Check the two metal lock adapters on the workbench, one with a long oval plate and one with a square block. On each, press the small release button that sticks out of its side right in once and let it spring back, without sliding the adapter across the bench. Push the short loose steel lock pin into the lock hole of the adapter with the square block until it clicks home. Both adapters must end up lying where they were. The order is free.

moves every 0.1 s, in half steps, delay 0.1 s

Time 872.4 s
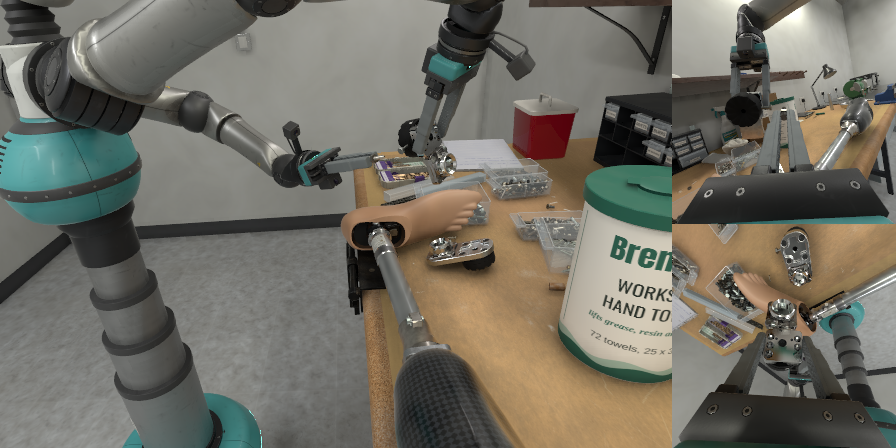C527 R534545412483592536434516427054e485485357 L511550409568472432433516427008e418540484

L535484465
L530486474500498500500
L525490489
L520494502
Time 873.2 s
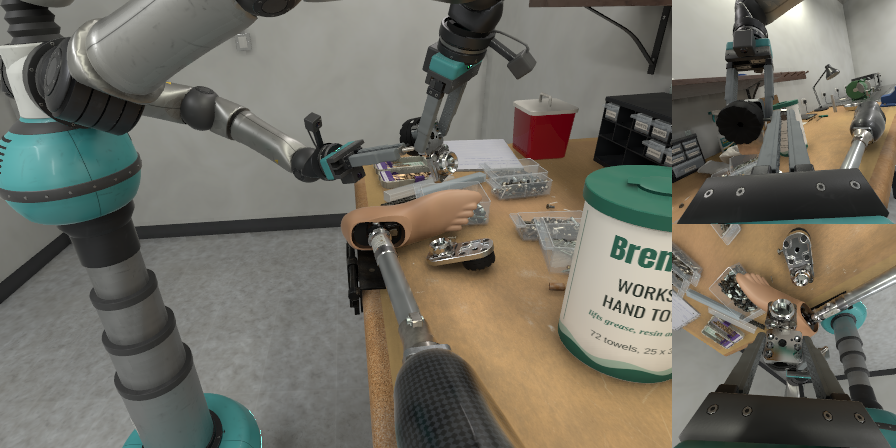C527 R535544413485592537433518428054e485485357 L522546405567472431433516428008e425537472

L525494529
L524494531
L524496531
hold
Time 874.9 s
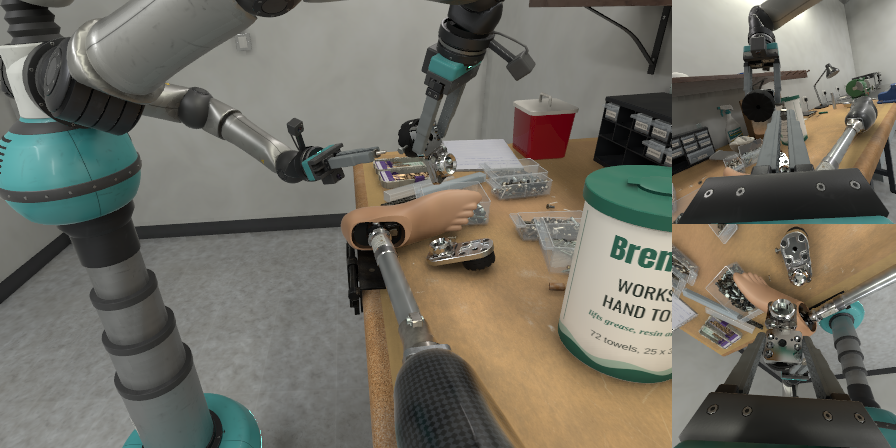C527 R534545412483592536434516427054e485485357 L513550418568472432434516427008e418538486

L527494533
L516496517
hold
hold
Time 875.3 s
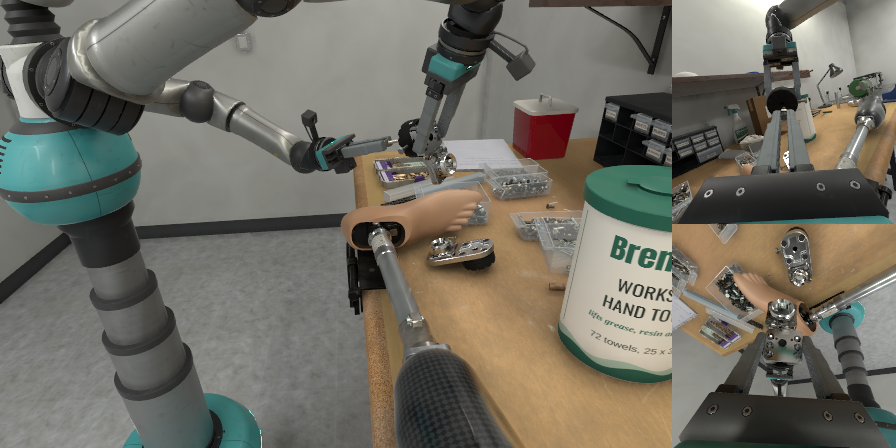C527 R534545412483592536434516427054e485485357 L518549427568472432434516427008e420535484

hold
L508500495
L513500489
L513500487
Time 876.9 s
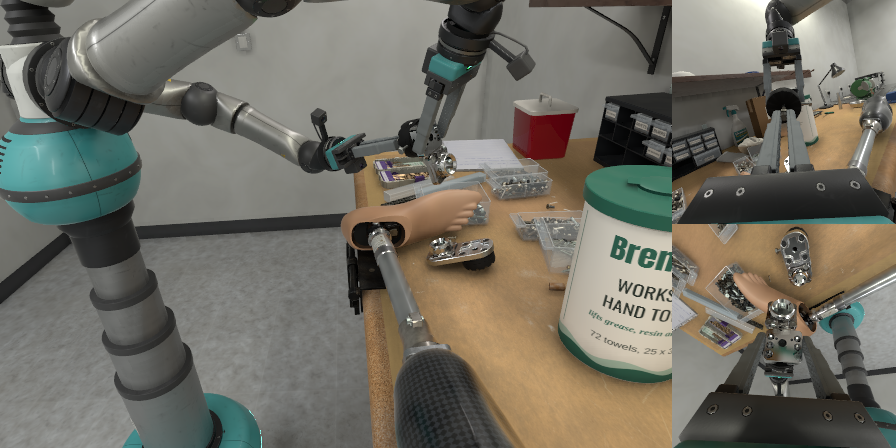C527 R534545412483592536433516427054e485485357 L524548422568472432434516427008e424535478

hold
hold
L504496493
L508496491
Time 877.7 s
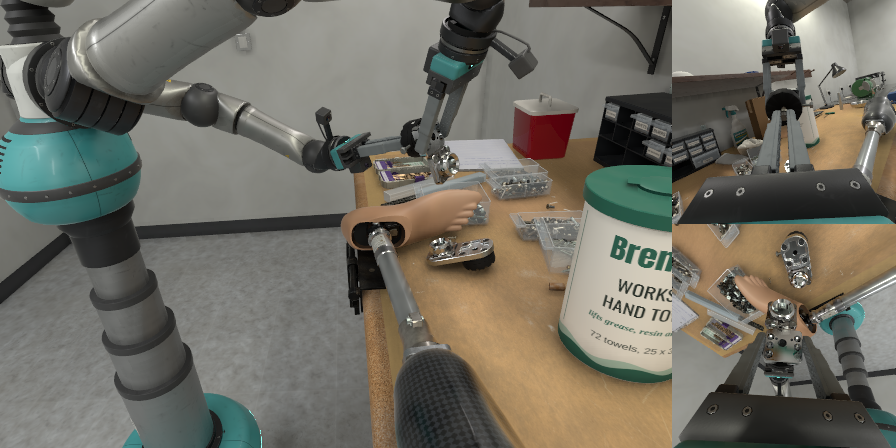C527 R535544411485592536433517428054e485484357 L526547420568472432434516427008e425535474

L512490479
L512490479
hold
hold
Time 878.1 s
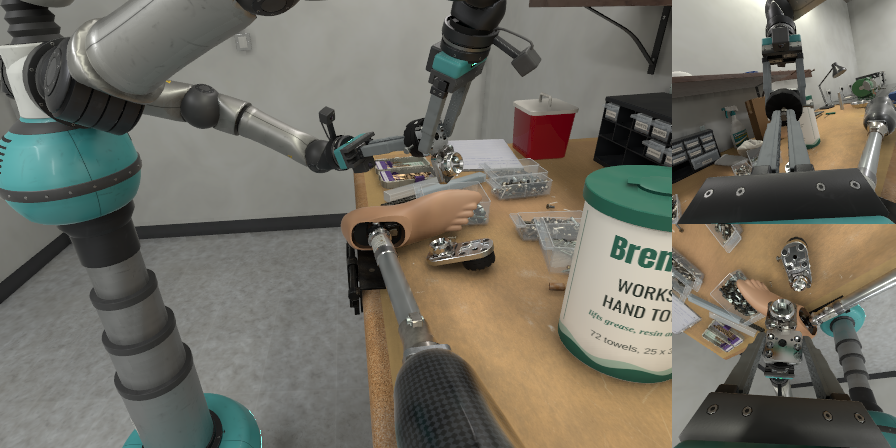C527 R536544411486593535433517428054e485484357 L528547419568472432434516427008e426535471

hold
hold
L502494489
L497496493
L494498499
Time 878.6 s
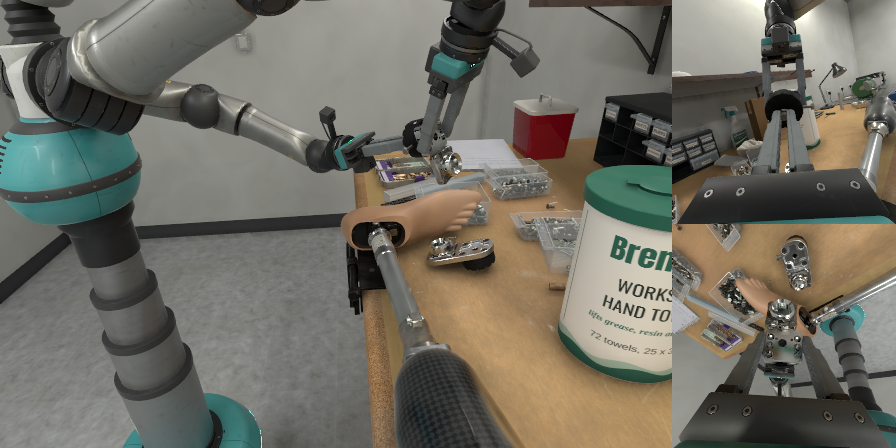C527 R536544411485592535433517428054e485484357 L528547419568472432434516427008e426535470

L491500504
L491502504
L491502506
hold
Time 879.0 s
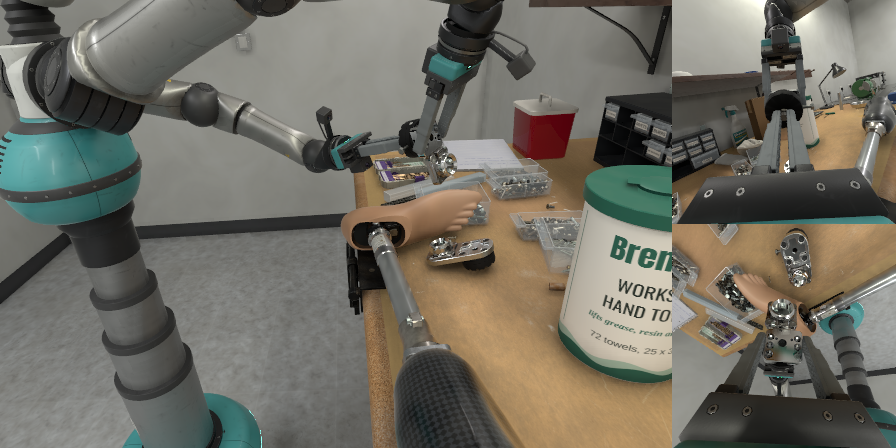C527 R534545412483592535434516427054e485484357 L526547420568472432434516427008e425535473

hold
L496502502
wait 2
L500500500
L502500497501502498518
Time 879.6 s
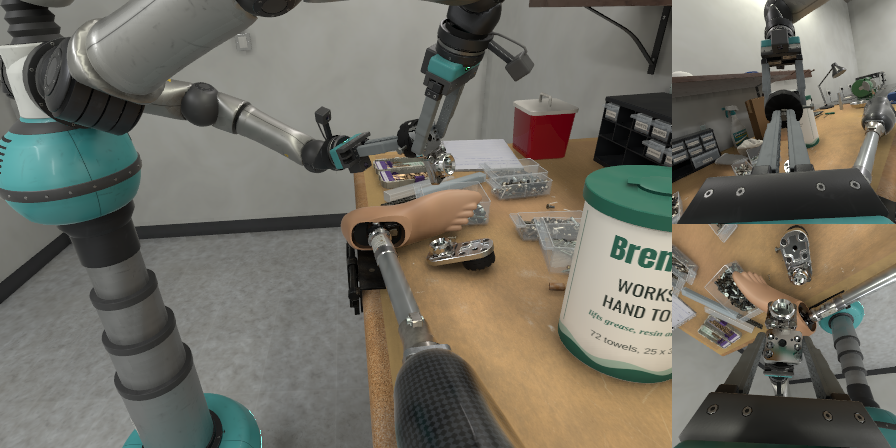C527 R534545412483592536434516427054e485485357 L526547420568472432434516427008e425535474

hold
hold
hold
L498500503
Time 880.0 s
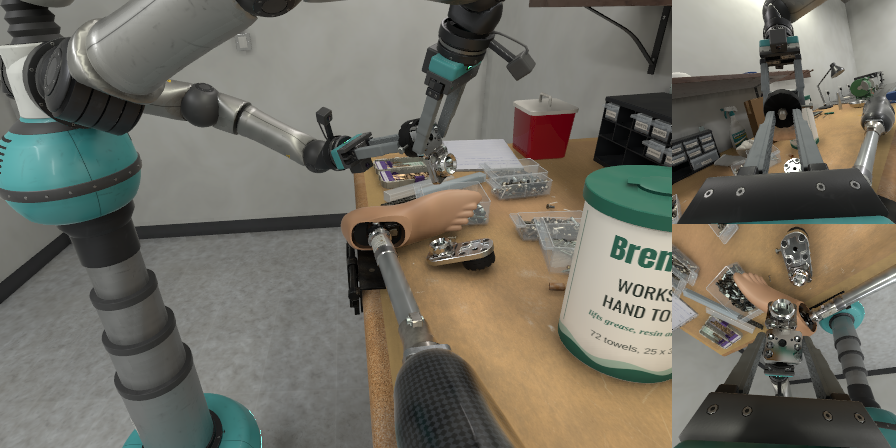C527 R534545412483592536434516427054e485485357 L526547419568472432433517427026e426535473

L491504511
L480508521
R501506494495500497500 L468512534
R505514484491498492500 L458516542
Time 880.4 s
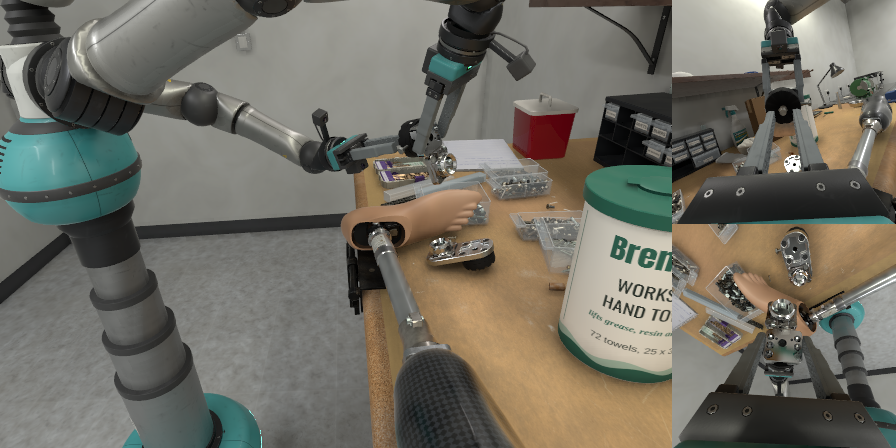C527 R534545412483592536434516427054e485485357 L523548423568472432433516427026e424535476

R507526474487498487500 L455518548
R510538464480496483500 L456518546
R514544457476496481500 L464514537500500500500
R515544455475496480500 L473510526
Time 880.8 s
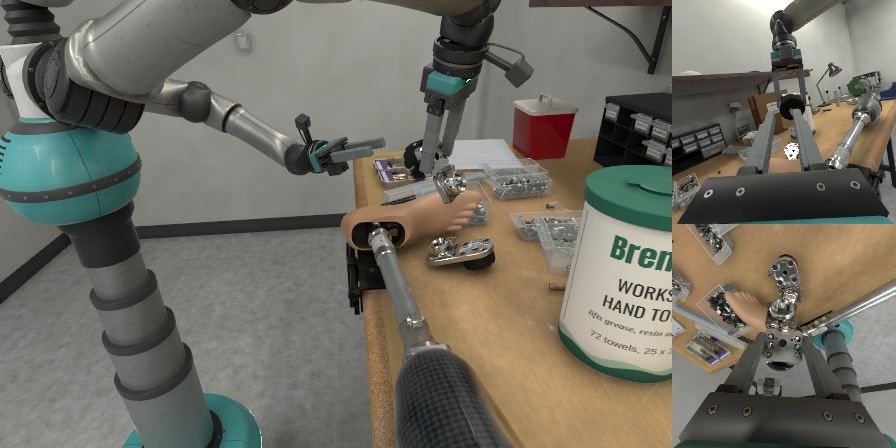C527 R536552405493597523437514424054e484484356 L513552432568472432434516427026e417536489

R515544453475494480500 L486506512
R514544454475494480500 L496502502
R514544454473496479500
R514542454473496479500e500492504
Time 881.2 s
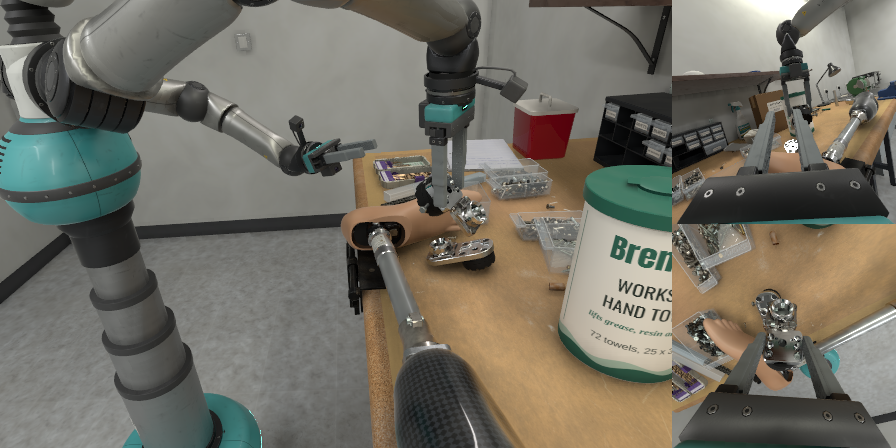C527 R540563395508600504441508419054e483482355 L511553435568472432434516427026e414536492

R514542457475494480500
R513546459478496482500
R511548470483498485500
R509548482487498490500
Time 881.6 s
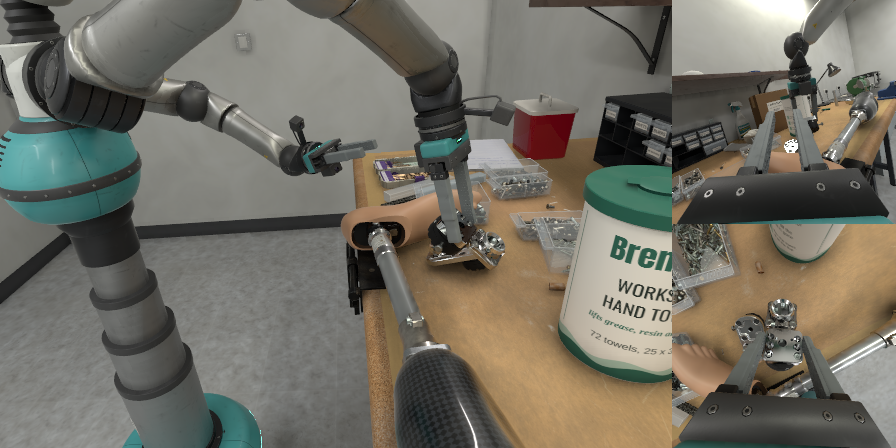C527 R543573386523596486445502417054e484481357 L511553435568472432433516427026e414536492

R504548493
R503546502
R502536504
R502524504
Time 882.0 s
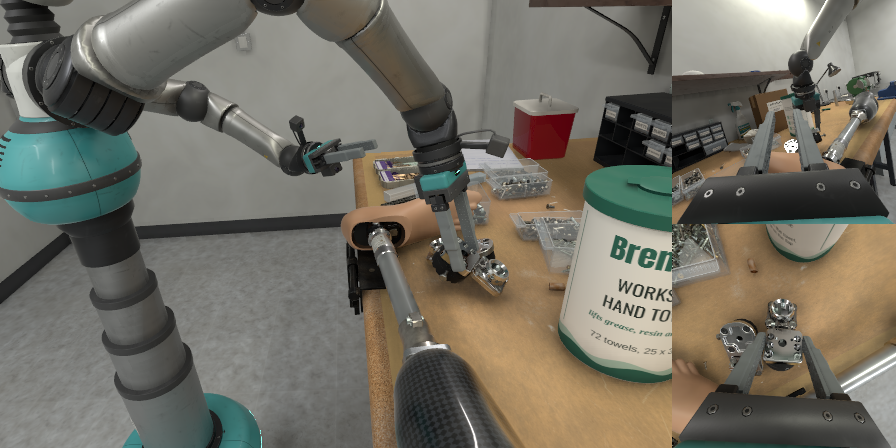C527 R545584385526595483446500416054e487485362 L511553435568472432434516427026e414536492

R501512503499500497500
R501506503
hold
hold
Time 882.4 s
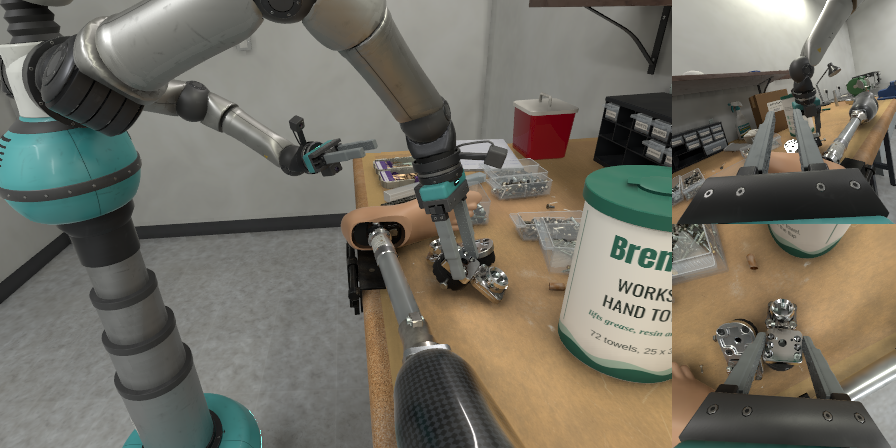C527 R545587386527595483446500416054e489486364 L511553435568472432434516427026e414536492

R500500500
hold
R500502500500500500510
R500502500500500500507
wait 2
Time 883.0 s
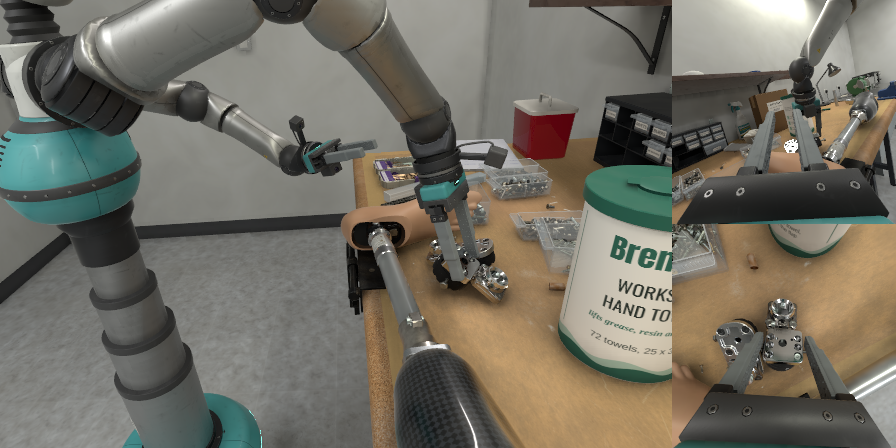C527 R545587386527595483446500416061e489487364 L511553435568472432434516427026e414536492

hold
R497494501
R496484502
R492470505
R490458508
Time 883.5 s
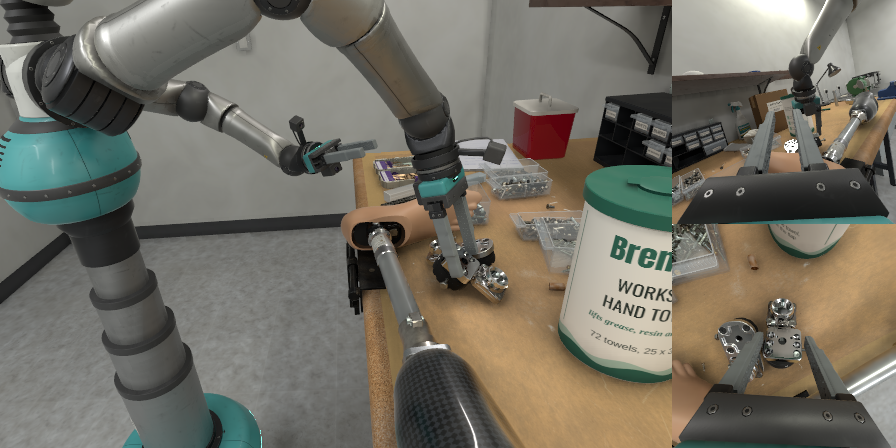C527 R544585386527595483446500416061e488486364 L511553435568472432434516427026e414536492

R490446508
R491434506500500500519
R492426505
R495426504
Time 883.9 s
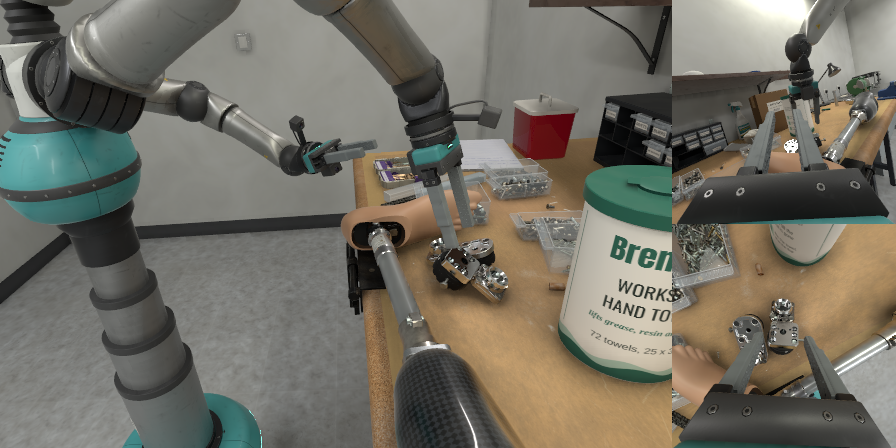C527 R542572387527595483445500416065e484479361 L511553435568472432433516427026e414536492

R496442502
R499462502
R500482500
hold
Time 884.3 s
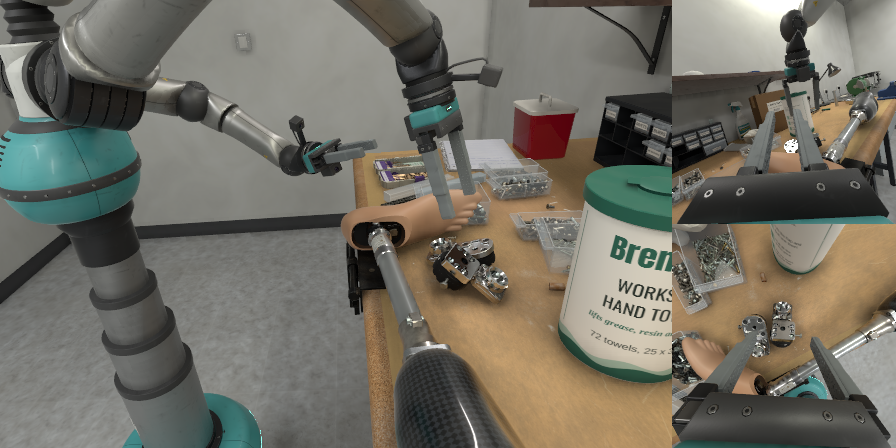C527 R542561388527595483445500416080e480474359 L511553435568472432433516427026e414536492

hold
hold
hold
hold
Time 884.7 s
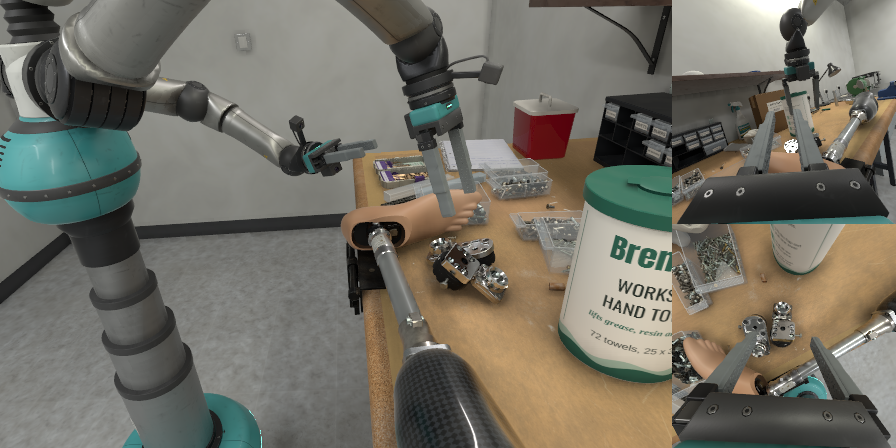C527 R542560388527595483445500416080e480473359 L511553435568472432434516427026e414536492

hold
hold
hold
hold
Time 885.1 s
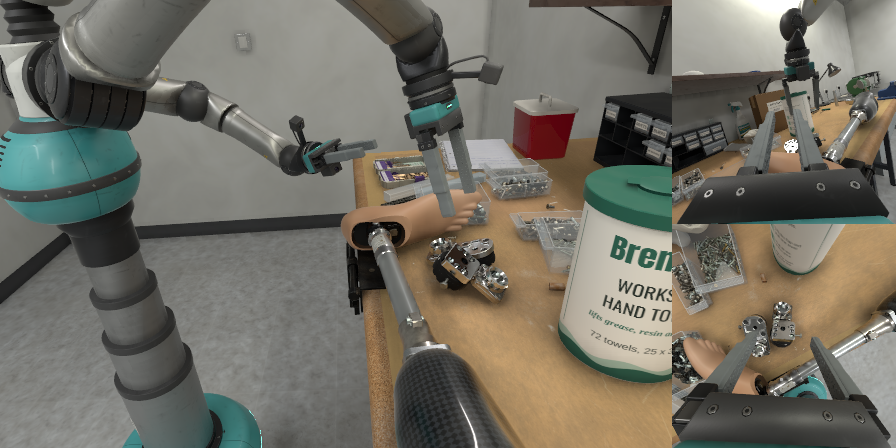C527 R542560388527595483445500416080e480473359 L511553435568472432434516427026e414536492

done
